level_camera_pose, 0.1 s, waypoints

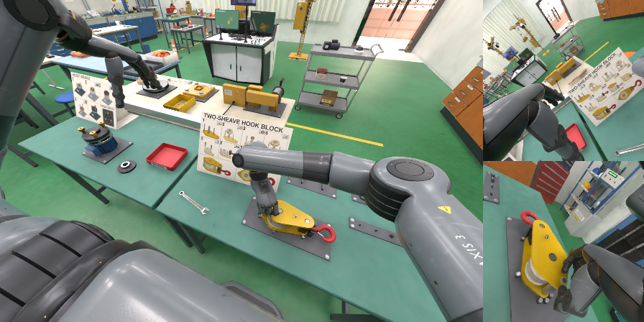R 92 567 289, -1 100 0, 33 0 -95, 12, tips 18 26 108, 26 66 108, 6 44 75, -13 40 66. L -273 190 425, 0 100 0, -40 0 -92, 96, tips 17 13 122, 29 -106 123, 6 -107 125, -18 -107 121. Base. Camera 1437, 0 73 68, 100 0 0
R523642322499600500533500405012t500500500i500500500m500500500r500500500 L432548356500600500460500408096t500500500i500500500m500500500r500500500 B500500500

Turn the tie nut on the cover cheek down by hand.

R524642322500600500567500425013t500499500i500501500
